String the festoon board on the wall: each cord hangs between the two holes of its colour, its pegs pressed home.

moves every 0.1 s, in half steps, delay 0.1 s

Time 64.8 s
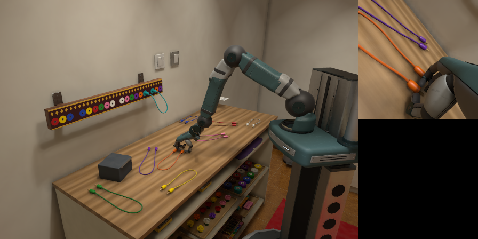C521 R504676572500600504410498543009t518530606i518564607m507543574e561543546

Ri500501501
hold
hold
R498504497t500505500i500495500
R494504494
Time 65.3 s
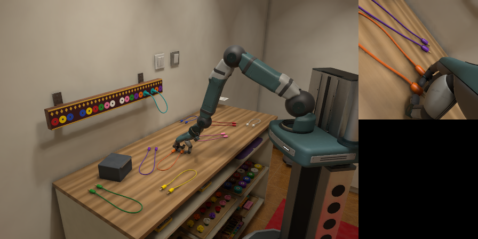C521 R504676571500600504409498542010t518529606i518566608m507543574e560543545

R495504496500498500500i501495500
R499502498i501495500
Rt500499499i500498499
Rt501503498i501495497m500500498
Rt501508496i502492495m500500497
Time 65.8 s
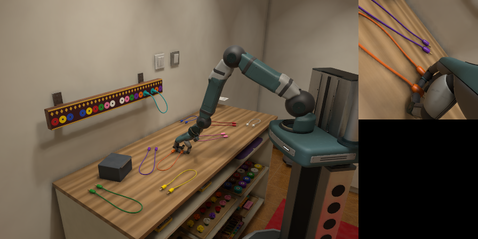C521 R503676570500600504409498541005t518532606i518560608m507543574e560543545

Rt501509496i502492495m500500497
Rt501510496i502490496m500500497
Ri501490496m500500497
R500498500m500500497
R500474500m500500497
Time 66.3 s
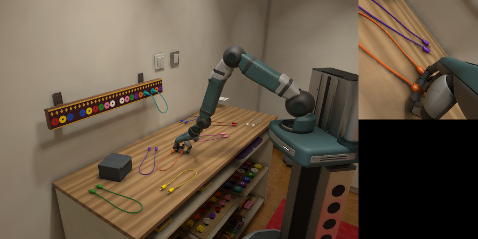C521 R503676570500600504409498541002t518534606i519559608m507543569e560543545

R500444500m500500497
R503412498
R508388498m500500497
R511372495
R513368494
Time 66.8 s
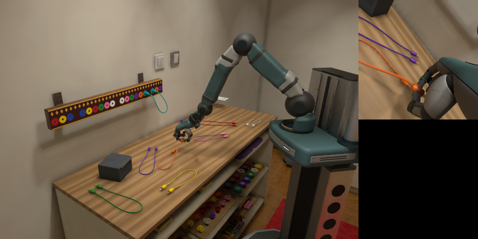C521 R504655570500600504409498541002t518534606i518559608m507543565e569529540

R515366493m500501499
R515366493
R510366496
R505366497
R503366501499502498500
